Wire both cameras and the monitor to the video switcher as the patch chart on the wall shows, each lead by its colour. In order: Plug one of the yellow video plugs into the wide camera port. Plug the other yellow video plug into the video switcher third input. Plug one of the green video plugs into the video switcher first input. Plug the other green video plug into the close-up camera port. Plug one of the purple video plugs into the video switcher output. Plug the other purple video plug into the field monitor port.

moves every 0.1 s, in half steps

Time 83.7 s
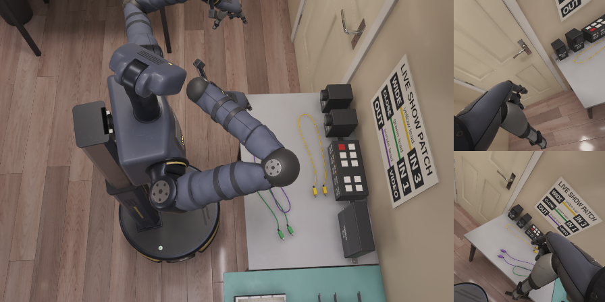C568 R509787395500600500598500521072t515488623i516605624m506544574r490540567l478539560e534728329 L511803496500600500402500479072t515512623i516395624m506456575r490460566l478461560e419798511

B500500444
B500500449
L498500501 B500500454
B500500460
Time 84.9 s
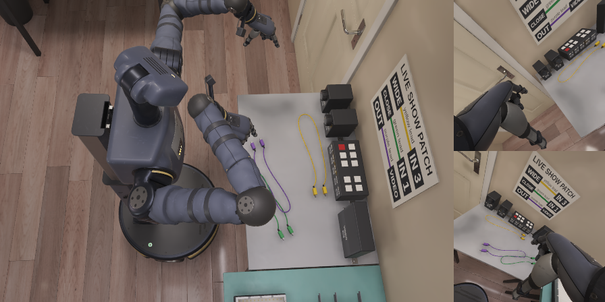C568 R511787378500600500600500497072t515488623i516605624m506544574r490540567l478539560e518728305 L536803476500600500400500503072t515512623i516395624m506456575r490460566l478461560e455799510

R521520492t500509501i499491501 L513512485498498501500t500491501i499509501
R546540484502500501500t500511501i499489501 L525524472495494503500t500489501i499511501
R572558473504498499500t500515501i500484501 L540536457490482507500t500485501i500516501
R590572464506498500500t500513500i500486500 L549546448482472513500t500487500i500514500
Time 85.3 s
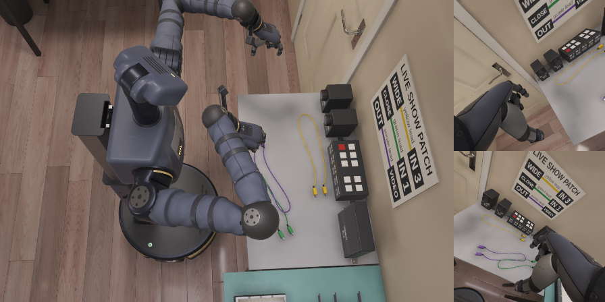C568 R523797374500600502600500498052t515501624i515591625m506544574r490540567l478539560e521736298 L543809468496600493400495494051t515499624i515409625m506456575r490460566l478461560e457791512

R597576460508498500500t500513500i500487500 L548546451475466514500t500487500i500513500
R597574460511496499500t500513500i500488500e496572420 L539540459471460512500t500487500i500512500
R597572460511494497500t500513500i500487500 L533536466470460510500t500487500i500513500e539378486
R597572460513494498500t500511500i500488500 L530534467469460508500t500489500i500511500e542422483
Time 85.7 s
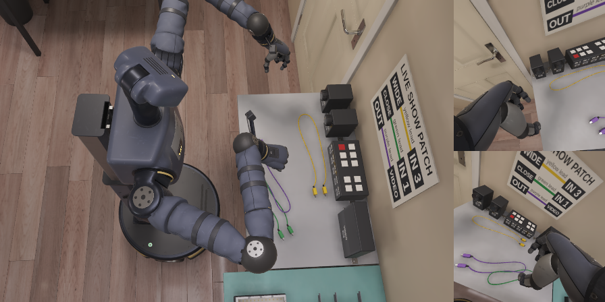C568 R544813365499600509600501502028t515517624i515575625m506544574r490540567l478539560e521752281 L551818459491595471407482468028t515483624i515425625m506456575r490460566l478461560e465761512

R599572460515496500500t500509500i500489500 L532534468469460508500t500491500i500505500e541458487
R600574458515496500500t500508500i500496500 L532534470469460506500t500502500i500501500e539472486
R599574460515494498500t500507500i500496500 L530534469468460501500t501489498i502515497m500500498r500500499l501500498e535482487
R597574462517494499500t501511497i502486496m500500499r500501498l501500498 L528532469467462499500t500498500i500502500m500500499r500499500l500500499
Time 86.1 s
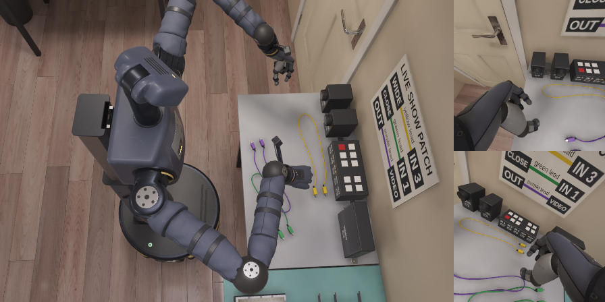C568 R566830357498598520600501506015t515526624i515568625m506544574r490540567l478539560e517767270 L558825450501585447421468448016t516476624i516435624m506456574r490460566l479461559e474754509

R596578463517494499500t500501500i500497500m500500501r500501500l501500499 L527534466468462497500t501487498i501511498m500500499r500500499
R596582465516494501500t501510497i501490497m500500499r500500499 L529538465470460495500t499502501i498493502m500500501r500500501
R592588471516494501500t502523492i503481492m500500497r500500497l500500498 L535544460471460494500i499495501
R586592477517496499500t500502500i500498500m500499500r501500500l500501500e516544525 L539546453471462492500
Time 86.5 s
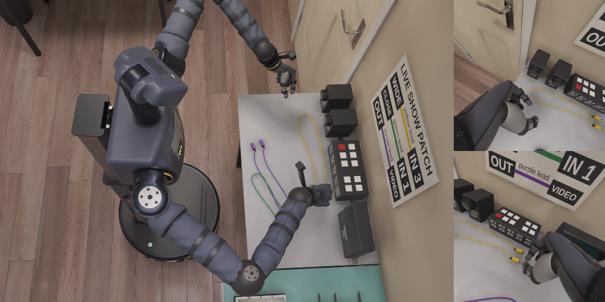C568 R586849350495595531599502511000t516541620i518551621m506544572r490540564l479539558e516779269 L566834441522571433437457435016t515475624i515431626m506456574r490460566l478461559e484754506

R565588490513498500500t499491503i498511504m500500502r500500501l500500501 L536544454478470491500
R543576502509498498500m500500502 L530538461485480494500
R522556511m500500501 L522526473491490495500
R507534510502500499500 L513514483496496499500
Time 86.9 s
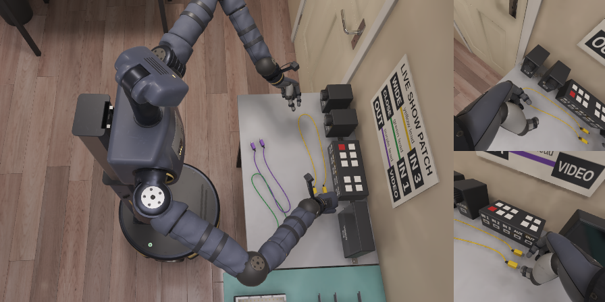C568 R594864350495593536599501513011t515529624i515565626m506544574r490540566l479539560e520788276 L573841433533562429443453432018t515476625i515430626m506456574r490460566l478461559e496760502

R502514507 L506506493
hold
hold
hold
R499518510
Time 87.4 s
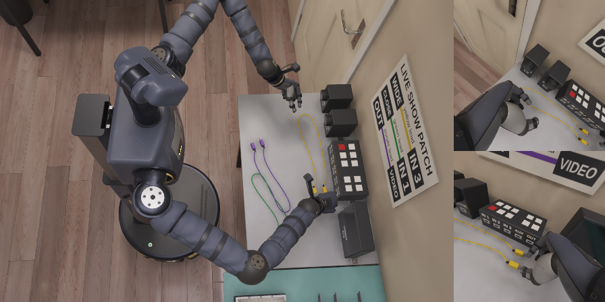C568 R594865351495593537599501512012t515528624i515565626m506543574r490540566l479539560e520789277 L573841433533562429444453432018t515476625i515430626m506456574r490460566l478461559e497760501

R496536520
R498546522501498498500
R498546520
R497536516
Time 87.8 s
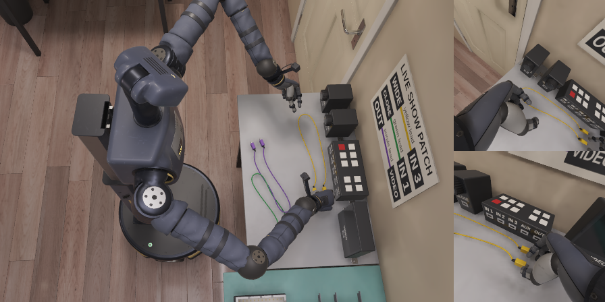C568 R593875355495593537599500513012t515528624i515565626m506543574r490540566l479539560e521796281 L573841433533563429444453432018t515476625i515430626m506456574r490460566l478461559e497760501

R499522510e502510513
R499510504
R500504500
hold
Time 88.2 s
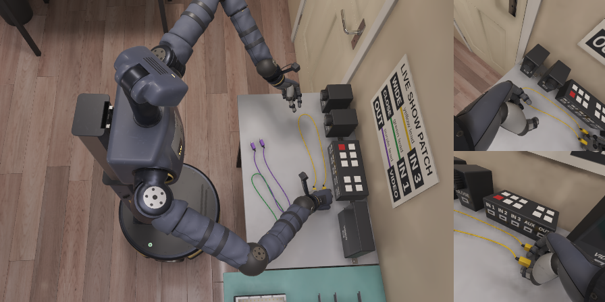C568 R593878357495593537599500513012t515528624i515565626m506543574r490540566l479539560e521798283 L573841433533563429444453432018t515476625i515430626m506456574r490460566l478461559e497760501

R500500500
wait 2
Rt500506500i501494500
R500502500 L498498499
Ri501493500
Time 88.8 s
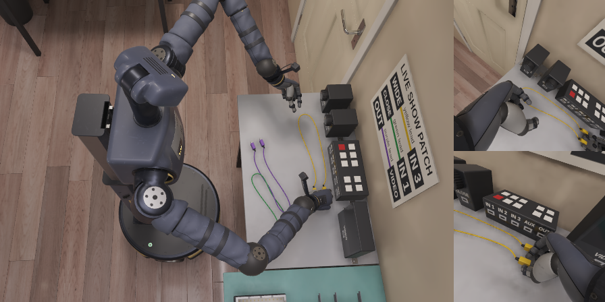C568 R593878357495593537599500513004t515533624i516560626m506543574r490540566l479539560e521798283 L573841433533563429444453432018t515476625i515430626m506456574r490460566l478461559e497760501

Rt499505500i500493500 L500500500
Ri500494500
Rt500502499i500495498
Rt501509497i502490496m500500498r500500498l500500498
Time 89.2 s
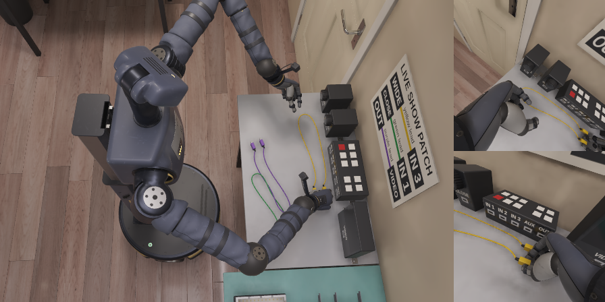C568 R593878357495593537599500513002t515533625i516557626m506543574r490540566l479539560e521798284 L573841433533563429444453432018t515476625i515430626m506456574r490460566l478461559e497760501

R498496499t502515494i503484493m500500497r500500497l501500497
R498470501t502518493i503484493m500500497
R498442508501496496500t502518494i503483493m500500497r500500497l501501497
R491426531504486478500m500500497r500500497
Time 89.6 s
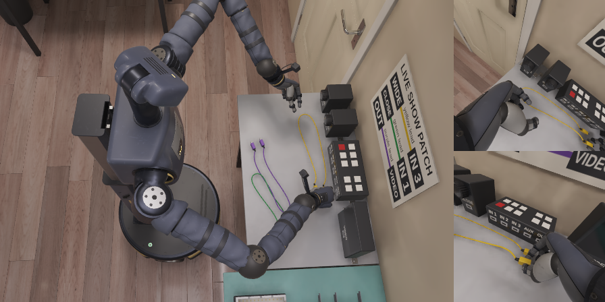C568 R593870358498593537599496516000t515535624i517556625m506543571r490540562l479540556e521795281 L573841433533563429444453432018t515476625i515430626m506456574r490460566l478461559e497760501

R482424555509474463500m500500497l500500498
R478442569513466454500m500500497r500500497l500500498
R478462577517462449500
R476478581521462450500m500500497r500501497l500501498
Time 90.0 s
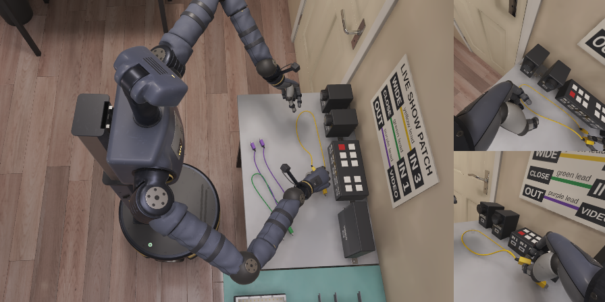C568 R589857375519585549583460538000t515535624i517556626m506543567r490540559l479540554e516803278 L573841433533563429444453432018t515476625i515430626m506456574r490460566l478461559e497760501

R477484585526464453500
R477490587530464455500t503517494m500500497r500501498l500501498 L501500498
R475492593532464455500
R475494601533464458500
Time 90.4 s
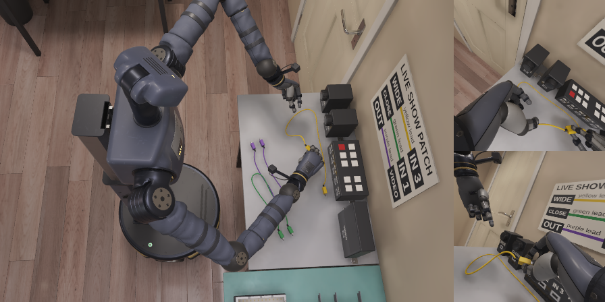C568 R585854395528563572552427544000t515535624i517556626m506544564r490541557l478541552e509824289 L573841432533563429444453432018t515476625i515430626m506456574r490460566l478461559e497760500

R476492605533466464500m500501498r500501499l500501499
R478488598528476475500 L499502502
R480486584519484485500
R485486558510492493500r499501499 L498500501
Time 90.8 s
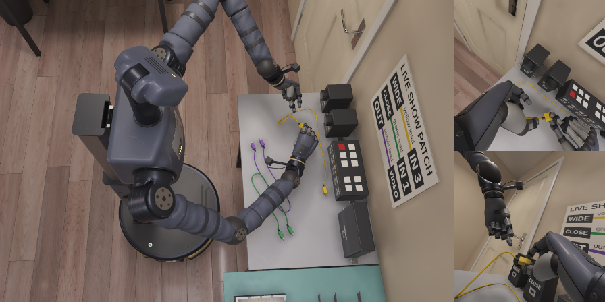C568 R580850416523545586531412537000t515535624i517556626m506545563r490542556l478542551e509831310 L573842433533563429444453432018t515476625i515430626m506456574r490460566l478461559e497760500

R492488535505496497500 L498498499
R496494515
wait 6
R501500498
hold
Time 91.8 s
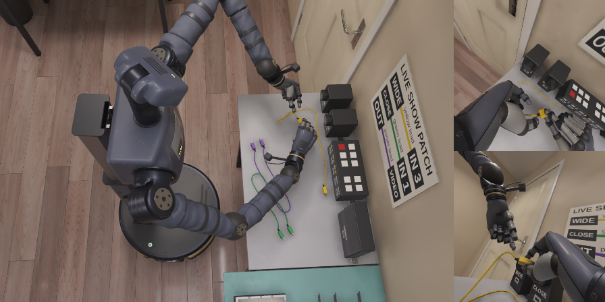C568 R579849419523543587530412536000t515535624i517556626m506545563r490542556l478542551e510831314 L573841433533563429444453432018t515476625i515430626m506456574r490460566l478461559e497760501

hold
Rt504517494r500501500
hold
L499500502
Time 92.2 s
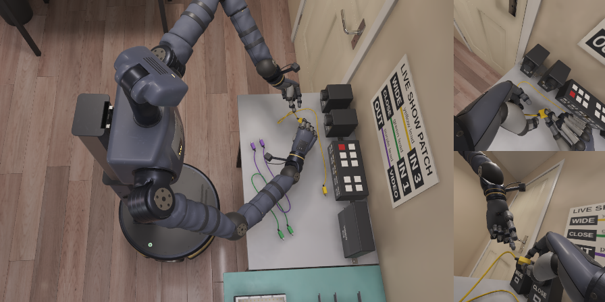C568 R579849419523543587530412536000t516535624i517556626m506545563r490543556l478542551e510831314 L573841433533563429444453432018t515476625i515430626m506456574r490460566l478461559e497760501

L499498510503498497500
L500494523507498496500
R498498499 L497492539512498493500
L496488555517498490500
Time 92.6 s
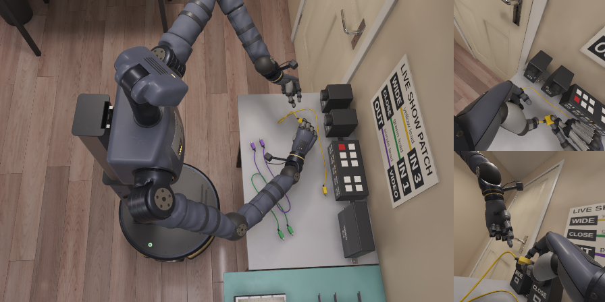C568 R579849419523543587530412536000t516535624i517556626m506545563r490543556l478542551e510831314 L573840440537566434443460428018t515476625i515430626m506456574r490460566l478461559e494760503

L492486569524496490500e458494521
L488484578526496489500e450496523
R500500500 L484482585528494489500e443506523
L479482588531492488500e436516525
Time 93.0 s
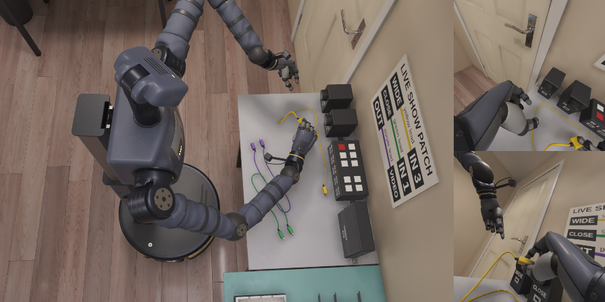C568 R579849419523543587530412536000t516535624i517556626m506545563r490543556l478542551e510832314 L570837458545575451443481420018t515476625i515430626m506456574r490460566l478461559e483761508

L473484586532492489500e433526524
L469488578532492491500e431536522
R501500498 L466490565532492491500e432548518
L464494552532492491500e436558513
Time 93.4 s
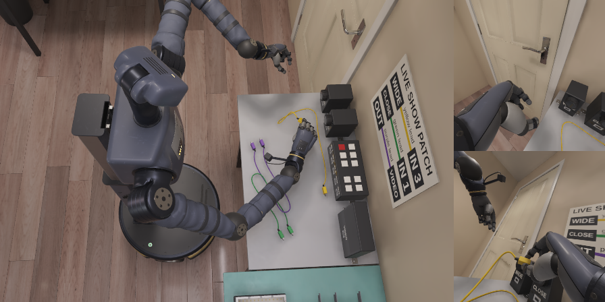C568 R579849419523543587530412536000t516535624i517556626m506545563r490543556l478542551e510832314 L564835475553580473448506415018t515476625i515430626m506456574r490460566l478461559e467769513

L467498536525492493500e442564506
Re498500499 L475508522511490497500e460564501
L489520509493488502500e474570495
R500500500 L502530494479488506500e488574490
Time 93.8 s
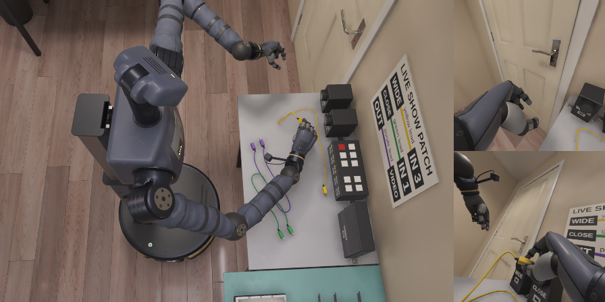C568 R579849419523543587530412536000t516535624i517556626m506545563r490543556l478542551e510831314 L559838480555581479455509411018t515476625i515430626m506456574r490460566l478461559e457784513

L508536479470490510500e498574487
L514532465468494509500e507572483
L519526449469498508500e518566480
L525520436469502508500e530560477
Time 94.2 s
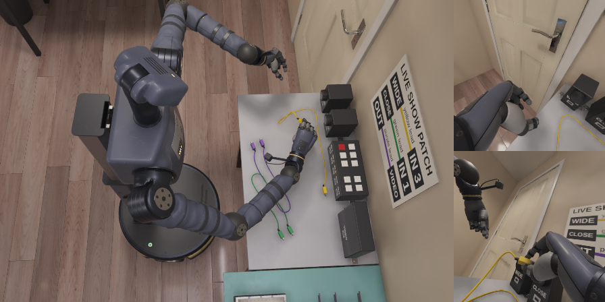C568 R579849419523543587530412536000t516535624i517556626m506545563r490543556l478542551e510832314 L563844470551577462458484411018t515476625i515430626m506456574r490460566l478461559e459800510

L528514427471506508500e536554477
L527508422473510507500e538548476
L525500422476512505500e540538476
L524494424478514504500e542530477
